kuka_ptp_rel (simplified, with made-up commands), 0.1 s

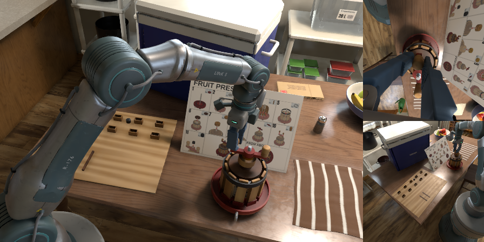R joints 54 34 80 0 65 62, 394 -506 1012, 0 0 -100, 90 -45 0, 23. Torso joints 143. Base. Camera -298 -365 1706, 74 4 -67, 7 -100 2

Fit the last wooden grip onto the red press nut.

PTP_REL {A1 -0.13, A2 0.04, A3 0.17, A4 -0.26, A5 -0.26, A6 0.24}
GRIP(0.2)
